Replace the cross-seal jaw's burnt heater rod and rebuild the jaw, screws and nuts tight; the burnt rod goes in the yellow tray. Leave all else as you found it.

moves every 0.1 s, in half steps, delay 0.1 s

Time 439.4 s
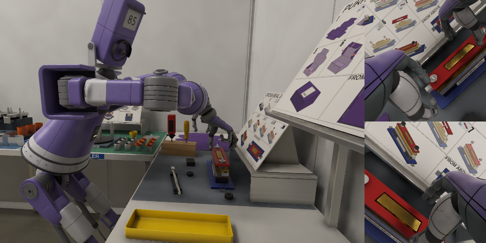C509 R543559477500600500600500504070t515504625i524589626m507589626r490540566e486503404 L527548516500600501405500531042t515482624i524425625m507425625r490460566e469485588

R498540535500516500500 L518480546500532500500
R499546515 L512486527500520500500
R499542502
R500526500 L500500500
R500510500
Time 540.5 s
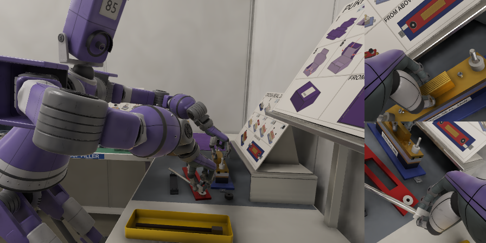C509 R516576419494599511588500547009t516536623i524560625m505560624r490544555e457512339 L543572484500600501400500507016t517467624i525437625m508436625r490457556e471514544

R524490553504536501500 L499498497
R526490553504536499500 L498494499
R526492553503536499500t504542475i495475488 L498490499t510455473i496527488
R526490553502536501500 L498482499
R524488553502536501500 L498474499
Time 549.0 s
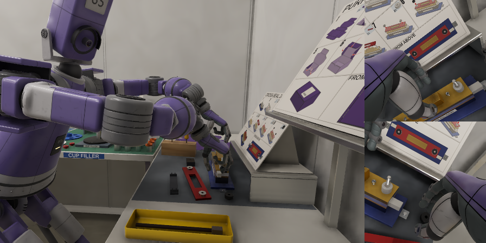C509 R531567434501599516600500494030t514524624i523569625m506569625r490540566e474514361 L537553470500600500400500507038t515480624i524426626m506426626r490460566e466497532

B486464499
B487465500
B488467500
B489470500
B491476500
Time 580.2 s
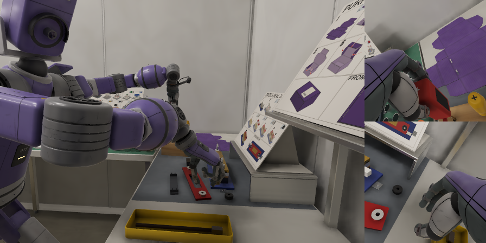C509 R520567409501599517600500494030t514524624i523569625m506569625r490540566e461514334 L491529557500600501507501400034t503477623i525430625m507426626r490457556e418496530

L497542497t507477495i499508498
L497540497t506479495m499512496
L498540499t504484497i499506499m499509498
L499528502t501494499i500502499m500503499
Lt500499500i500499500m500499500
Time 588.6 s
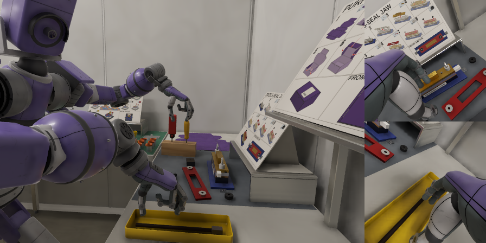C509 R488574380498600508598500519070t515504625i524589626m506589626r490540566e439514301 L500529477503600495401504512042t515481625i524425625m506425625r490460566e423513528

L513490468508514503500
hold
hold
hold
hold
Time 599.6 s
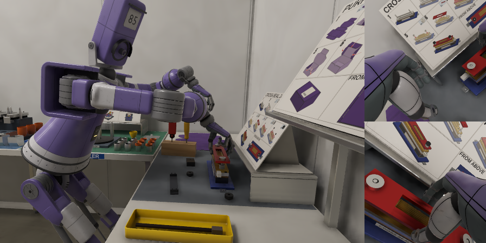C509 R544567483500600498600500495050t516513624i524578625m506578625r490543556e490511415 L529527543500600501403500523042t515481625i524425625m506425625r490460566e456505599

Le490468505
Le490472505
Re501498498 Le490472503
Re501498498 Le491472501
Le492472499
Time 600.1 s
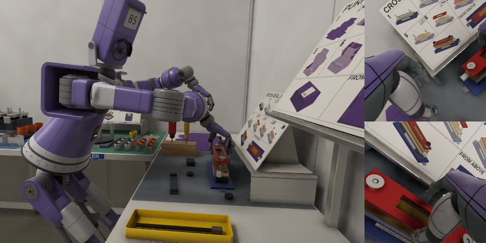C509 R544567483500600498600500495050t516513624i524578625m506578625r490543556e490511415 L529528543500600501403500523042t515481625i524425625m506425625r490460566e453497600

Le492472499
Le492472499
Le492474499
hold
hold
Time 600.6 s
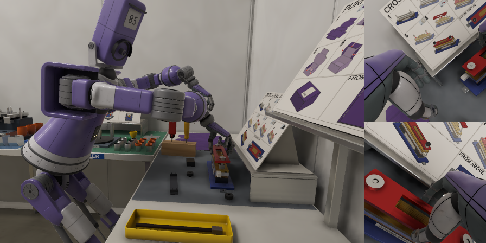C509 R544567483500600498600500495050t516513624i524578625m506578625r490543556e490511415 L529527543500600500403500523042t515481625i524425625m506425625r490460566e451490600

hold
R499500502
R501502503501500503500
R501506503
R502508501
R500512500
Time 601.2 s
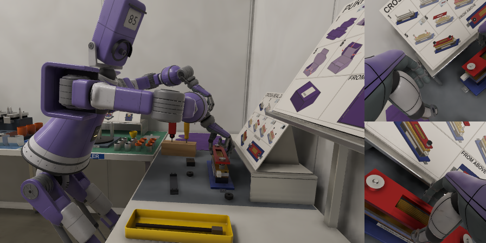C509 R544568484499600499600501495050t516513624i524578625m506578625r490543556e490512415 L529527543500600500403500523042t515481625i524425625m506425625r490460566e451490600

R500510500
R500508500
R500506500t500517498i500492499m499491498
Rt500506500i500497500m500497500
Rt500499500i500501500m500501500
Rt500499500i500502500m500502500
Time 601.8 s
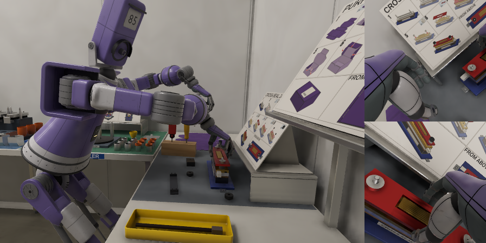C509 R544570484499600499600500495051t515512624i524578625m506578625r490543556e490513416 L529527543500600500403500523042t515481625i524425625m506425625r490460566e451490600

Rt500499500i500502500m500502500
Rt500498500i500502500m500502500
Rt500495500i500506500m500506500r500499502
Rt500494500i500508500m500508500r500499505
Rt500496500i500506500r500497507
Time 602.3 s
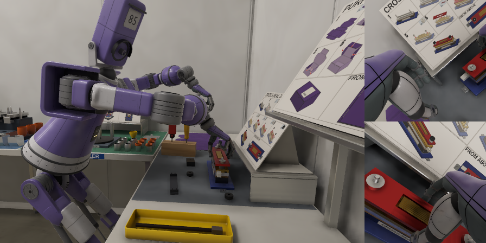C509 R544570484499600499600501495061t515507625i524584625m506583626r490543556e490513416 L529527543500600500403500523042t515481625i524425625m506425625r490460566e451490600

Rt500499500r500498507
Rr500499505
Rr500500503
Rr500500502
hold
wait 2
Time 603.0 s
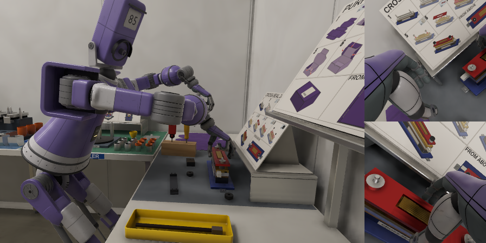C509 R544570484499600499600501495068t515505625i524588625m506588626r490540566e490513416 L529527543500600500403500523042t515481625i524425625m506425625r490460566e451490600

R500496500 L499502497500498500500
R500478500 L494514481500492500500
R499456497t500502500i500497500m500497500 L490526461500482500500
R500444483500494500500t500508500i500491500m500492500e498464476 L483536437500472500500
R500442462500486500500t500511500i500488500m500488500 L480542421500466500500
R502452437500476500500t500511500i500495500m500493500 L479542414500464500500
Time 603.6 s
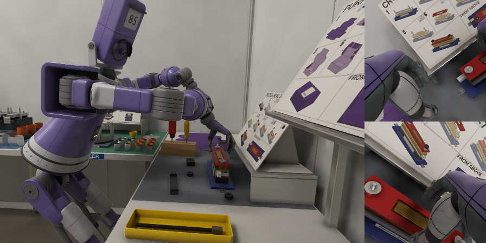C509 R543563483499600499600501496063t515507625i524585625m506585626r490540566e490509414 L527532536500600500401500511042t515481625i524425625m506425625r490460566e455489597

R503460418500468500500t500503500i500495500m500495500 L477544412500464500500
R501474410502464501500t500503500m500497500 L479542413500464500500
R501482405502464501500t500501500i500498500e452490405 L479542413500462500500
R501492405500464500500t500509499i499496500m500495499r500500498e449492415 L479542413500462500500
R502496403500464500500t500501500i500499500m500499500r500500501e446498422 L477542412500462500500
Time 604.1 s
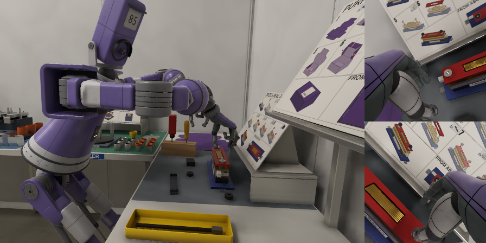C509 R543554463500600499597500523044t515517625i524576625m506576626r490540566e481505392 L521543514500600501402500479042t515481625i524425625m506425625r490460566e476484581

R502504408502464501500m500501500r500500501e450504436 L479542414500464500500
R503510410502464501500i500502500m500502500r500500501 L479544414500462500500
R501522422500464500500t500499500i500501500 L479546419500462500500
R501534435500464500500 L481550426498464499500e541532393
R501548448500464500500e487514487 L484560435498464499500e530538400
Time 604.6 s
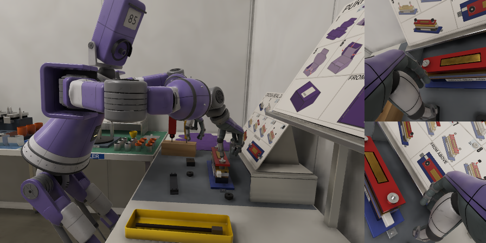C509 R543556440500600500585500553042t515518625i524575625m506575625r490540566e468506376 L515554492500600501415500448042t515481625i524425625m506425625r490460566e494487551

R502560458500464500500e488528492 L487566447500464500500
R500576468500464500500 L488576456500464500500
R499582478500466500500 L491576465500466500500
R501570490500472500500 L495568477500470500500
R500556494498478499500 L496554486498478499500
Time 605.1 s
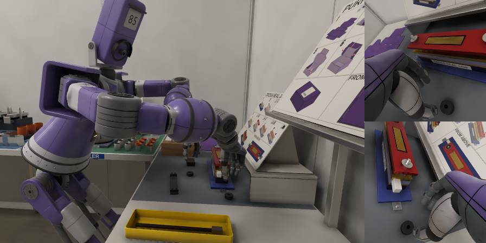C509 R543572429500600500564500577042t515519625i524575625m506575625r490540566e465514374 L511572478500600501436500423042t515481625i524425625m506425625r490460566e499500529

R501530496499488497500 L498530493498488499500
hold
R500500500500500500500
hold
R500504500 L500502500
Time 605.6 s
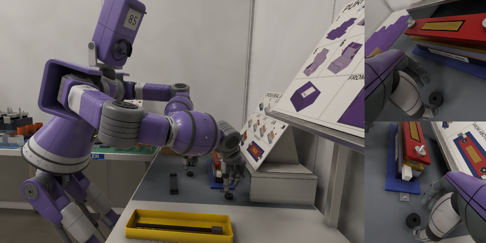C509 R543580428500600500556500583042t515519625i524575625m506575625r490540566e466519376 L511580476500600500445500417042t515481625i524425625m506425625r490460566e498507524

R499518502 L501518503
R497536501 L501536503e499514496
R497544501 L501544503
R499540502 L500540500
R499524502 L500526500
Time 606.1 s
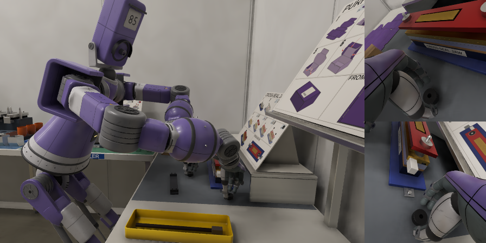C509 R543586429500600500556500583042t515519625i524575625m506575625r490540566e466522377 L511585477500600500445500417042t515481625i524425625m506425625r490460566e498509524

R500508500
hold
Rt500503500i500497500m500497500 Lt500497500i500502500m500503500
Rt500509500i500492500m500492500 Lt500491500i500508500m500508500
Rt500513500i500488500m500488500 Lt500488500i500511500m500512500
Rt500502500i500499500m500499500 Lt500492500m500507500
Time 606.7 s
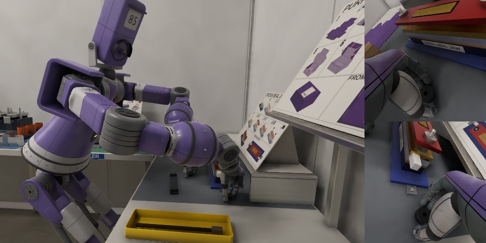C509 R543589429500600500556500583036t515521625i524572625m506572625r490540566e467523378 L511589477500600500445500417036t516479625i524427625m506428625r490460566e498511523

Rt500509498i499496499m500496499r500500499 Lt500494498i499502499m500503499r500500499
Rt501516495i499493498m500493497r500500497 Lt501488496i499504499m500504498r500500497
Rt502522493i499488497m500488496 Lt501481494i499507498m500508497
Ri499488497r500500497 Li499509498m500509497r500500497
R500496500r500500497 L500496500t501483495i499510497m500510496r500500497
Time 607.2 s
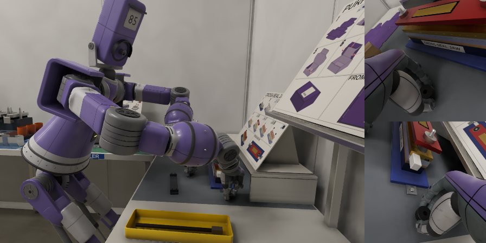C509 R543589429500600500556500583021t515530624i524566625m506566625r490540564e467523378 L511589477500600500445500417021t516470624i524433625m506434625r490459564e498511523

R497476501500498500500i498490497m499491497 L500478500
R495454502500494500500r500500497e499472491 L503454503500496500500r500500497
R480440508500484500500r500500497 L508438509500486500500r500499497
R466436514500474500500 L516430516500476500500
R456440517500466500500r500501497 L521432520500470500500r500499497e501458509
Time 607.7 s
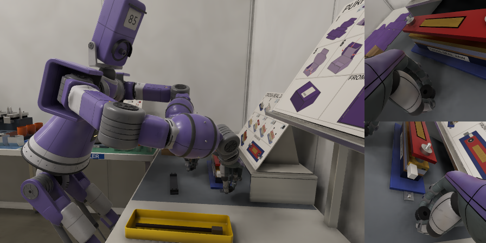C509 R541581429500600500551500586020t515530624i524565625m506565625r490540559e466519376 L512581477500600500448500414021t516470624i524434625m507435625r490459559e498507525

R451442519500462500500 L526430524500466500500e499440502
R452446522499460502500 L526434524502464501500e496430501
R455450527499460502500r500501499 L526436524500464500500r500499499e492426497
R460456535499460502500e505492504 L529442527500464500500e490436499
R469462542502462501500e521488518 L533452533500464500500e490450503
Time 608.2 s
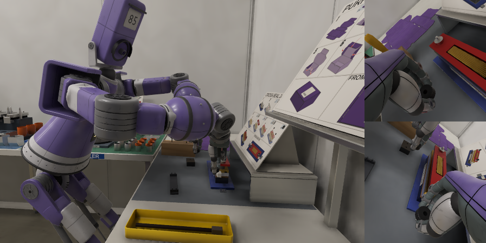C509 R529566435501600500520500598020t515530624i524565625m506565625r490542556e465514374 L518563483500600500476500403021t516470624i524435625m507435625r490458556e498492527

R481470555501462503500 L539466539500464500500e492464504
R491478563499462502500 L545480543500462500500e496482507
R503486565499462502500 L551492549502462501500e501506511
R519488555500462500500 L552498552502464501500
R536492542500462500500 L552504552500466500500
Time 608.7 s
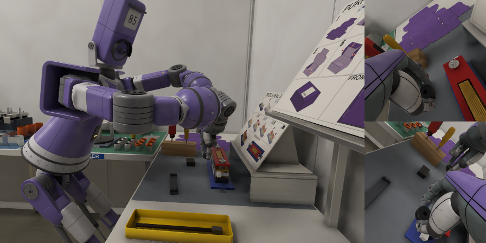C509 R525559449500600500486500599020t515530624i524565625m506565625r490542556e474512382 L529555493500600500510500401021t516470624i524435625m507435625r490457556e496485528

R550492532500462500500 L554506552501464498500
R562492521500462500500 L551510549501466498500
R564498518500466500500 L546512545501470498500
R545512516498476499500 L533520533500482500500
R523524514498488499500 L521526520500492500500
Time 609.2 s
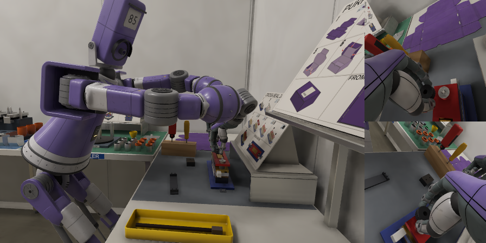C509 R538557457499600501454499589020t515530624i524565625m506565625r490542556e488511406 L542557506500600500539500408021t516470624i524435625m507435625r490457556e498491528

R508520507 L508518507
hold
R501502498499500497500 L501500498501500498500
R501500498
hold
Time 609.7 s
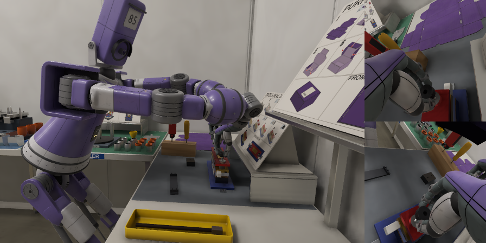C509 R541560459500600500449500586020t515530624i524565625m506565625r490542556e490511414 L545560508500600500543500410021t516470624i524435625m507435625r490457556e498495527

hold
hold
L498498499
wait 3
R501502498 L501502498
R503504499 L501506498
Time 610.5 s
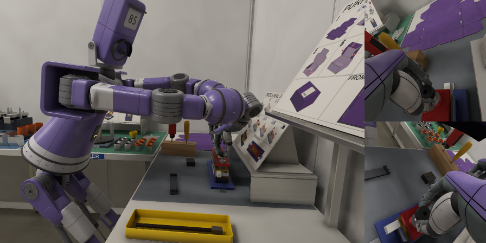C509 R542560458500600500449500586020t515530624i524565625m506565625r490542556e490511414 L545560508500600500543500410021t516470624i524435625m507435625r490457556e498495527

R503508499 L501508498
R500510500 L500510500
R500510500 L500510500
R500508500 L500510500
R499506502 L499508502
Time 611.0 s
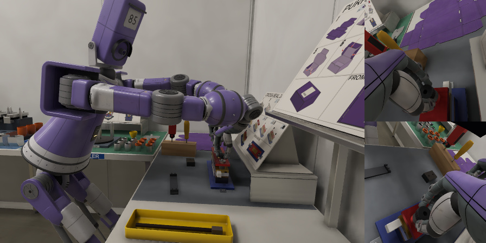C509 R542562458500600500449500586020t515530624i524565625m506565625r490542556e490512414 L545562508500600500543500410021t516470624i524435625m507435625r490457556e498496527

R497506501500508500500 L499506504500508500500
R499504502500546500500e480504434 L499502504500546500500e495472526
R499502502500588500500 L499500502500588500500
R497502501500608500500 L501500503500608500500
R499502502502612501500e450492398 L501502503500610500500e485452569
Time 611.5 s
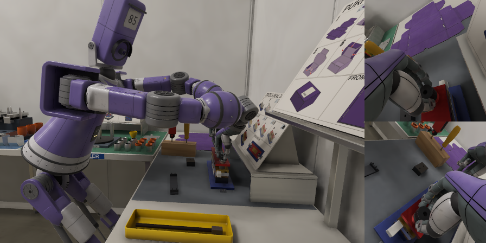C509 R542563458500600499468501595020t515530624i524565625m506564624r490542556e486513403 L545563508500600500523500403021t516470624i524435625m506435624r490457556e498492532

R499502502503604499500 L501500503500602500500
R499502502503596499500 L502500501499594502500
R499502502503588499500 L502500501499588502500e477480566
R499502502502584501500 L502502501500584500500
R499502502502586501500 L502500501498586499500e473508578
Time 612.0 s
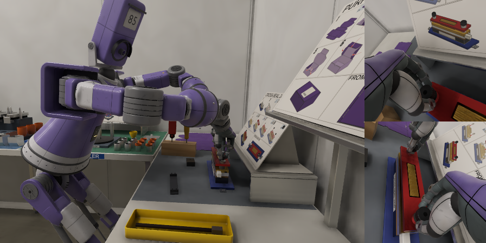C509 R541563458500600499562500578020t515529624i523565625m506564624r490542556e477508386 L545563508500600500431500428021t516471624i524435625m506436624r490457556e493483549

R499502502500592500500e510502514 L502500501498590499500
R501502503500600500500 L502502501497598501500
R502502501500604500500 L500500500500602500500t502481494m499508497e458524581
R502502501500600500500 L500500500500598500500
R502502501500594500500e535504569 L500502500499590502500
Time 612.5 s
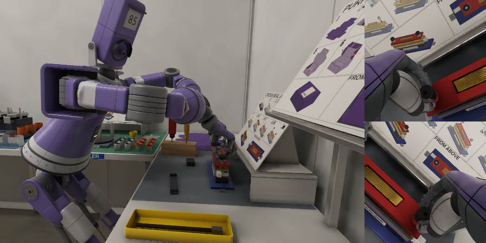C509 R541563459500600501600500506020t514530624i523565625m506565625r490542556e480508391 L545563509500600501400500505021t516471624i524435625m506436624r490457556e485486570

R502502501499584502500 L501502498497582501500
R501502498497572501500 L501502498498572499500
R500500500497566501500 L501500498498566499500e494534517
R501502498497568501500e510506537 L501500498500566500500e499562516
R500502500499574502500e519492568 L501500498500572500500e507582511
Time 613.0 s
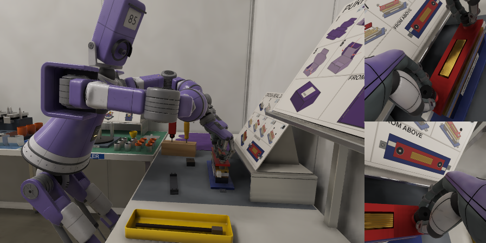C509 R541563459501600501580500440020t514530624i523565625m506565625r490542556e488510406 L545563509500600500427499568020t516471624i524435625m505436624r490457556e480489577

R500502500499578502500e519476574 L501500498500576500500e513584494
R500502500499584504500e517464580 L501500498500584500500e522580474
R499502497499596502500t505520494r500501500e512462587 L501500498500596500500t500481494m501507498
R499502497499608502500e509472598 L499500497500610500500
R501500498499612502500e500492599 L499500497499614502500
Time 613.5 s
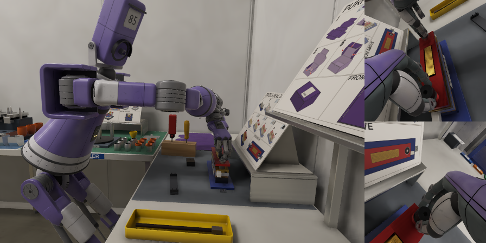C509 R542564459501600500518500402020t515529624i524565625m506565624r490542556e492504425 L545563509500600501490500599020t517471624i524435625m506436624r490457556e485508573

R500500500500602500500 L499500497499604502500
R500500500500560500500 L497500497501562503500
R498500499500522500500 L497500497502526501500
hold
hold
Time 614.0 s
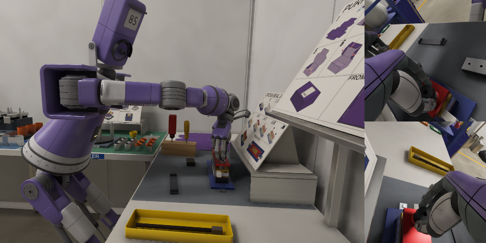C509 R542563459500600500453500412020t516529624i524565625m506564625r490543556e492505442 L545563509500600498554501584020t517471624i524435625m507436625r490457556e494510554

R501500498500498500500t501514496i499493498m500495498 L496500499504498501500t499487496i499506499m500505498
R501500498500496500500t500504499i500498500m500499500 Lt500496499i500502499m500502499
Rt500499500i500501500m500501500 L498500499502498501500t500501500i500499500m500499500
R500502500500492500500t500499500i500501500m500501500 L498500499502492501500t500501500i500498500m500498500
R500502500500458500500t500499500i500502500m500502500 L498500499502458501500t500501500i500497500m500497500
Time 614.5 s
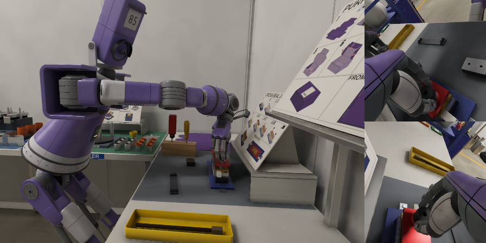C509 R542563459500600500454500411022t516528624i524566625m506565625r490543556e492505441 L545563508500600499554500584023t516473624i524435625m506436625r490457556e494510554

R500500500500420500500t500498500i500503500m500503500 L500500500502420501500t500501500i500497500m500497500
R498498499500396500500t500497500i500504500m500504500e501462416 L499500502500394500500t501502500i500497500m500496500e445492604
R498498499500390500500t500497500i500502500 L497500501500388500500i500499500
R498500499500398500500t499497500r500499504 L497498501498396499500t500503499r500501502
R500502500500408500500r500497506e489472428 L498500499498406499500t499502499i500499500m500499500r500501505e464468549
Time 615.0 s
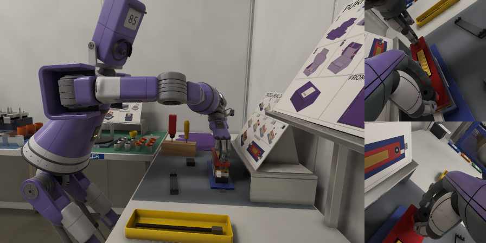C509 R542563459500600500521500402030t516525624i524570625m506569625r490543556e492499426 L545564509500600501489499599030t517476625i524431625m507431625r490457556e485509573

R499500502500416500500t499499500i500501500m501501500r500497507 L500500500499416497500t499501500m500499500r500501505
R500498500500420500500r500499505 L498500499498420499500r500501506
R498500499502422501500r500500504 L499500497498422499500t499500501i500499501r500501505
R501502498502422501500 L500500500500420500500r500501504
R501500498500414500500r500500502 L500500500500412500500t499500500
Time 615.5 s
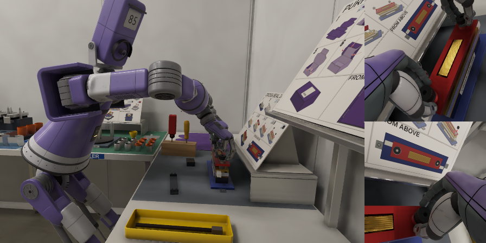C509 R541563459500600500584499446033t515523624i524571625m507571625r490540564e488494407 L545564509500600500422499563033t516477624i524430625m507429625r490459563e479502580

R501500498500404500500 L503498499500402500500r500500501
R500500500500400500500e466498433 L503498499501396498500r500500501
R501502498501400503500 L501500498501398498500
R501500498501406503500 L500500500501404498500
R503500499502418501500 L500502500502414501500e540504433
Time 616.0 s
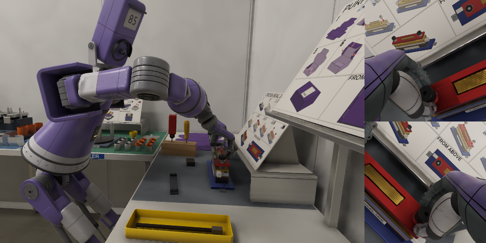C509 R541564459500600499596501527033t515523624i524571625m507571625r490540566e480493391 L545563508500600499401500483033t515477624i524429626m507429625r490460566e486502572

R503498499502428501500 L500500500501424503500
R504498499502428501500 L500500500501426503500
R504500501502428501500 L500502500501426503500
R502500501500424500500e509574510 L498502499502426501500e525496433
R500500500500418500500e515586524 L498502499502420501500e523472427
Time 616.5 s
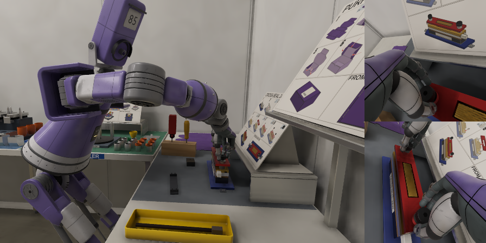C509 R542563459500600499558501582033t515523624i524571625m507571625r490540566e478498387 L545563508500600499436500423033t515477624i524429626m507429625r490460566e494505556

R501502498500404500500 L500500500502406501500e520456416
R500502500500392500500t500504500i500497500m500497500 L500500500501392503500t500496500i500505500m500503500e519462401
R501500503500388500500t500505500i500496500m500496500 L502496501500388500500t500495500i500506500m500504500e512482409
R499500502500396500500i500496500 L502498501501400498500t500495500i500506500m500504500
R499498502500438500500t500504500i500496500m500496500 L500500500500440500500t500495500i499505500m500504500
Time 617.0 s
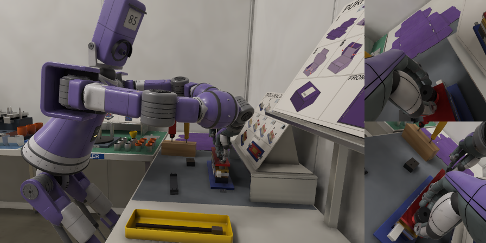C509 R542564458500600500475500597028t515525624i524568625m507568625r490540566e486512403 L545564508500600500518500402028t515475624i524433626m507432625r490460566e498498534

R499500502498486499500t499499500i500496500m500496500 L498502499499488502500t500501500i499501499m500505500
R500500500496546499500i500496500m500496500 L500500500500548500500t500501500
R500500500496592499500t499506499i500499500m500499500 L500500500500592500500t501492498i499506498m500502499r500500499e494462553
R501500498498612499500t501515497i499497499m499497499r500500498 L500498500500612500500t501483496i499510498m500504498r500500497
R501500498500612500500t503523494i498493498m499493497r500500497e453480403 L500498500500610500500t501478493i499512497m499507496
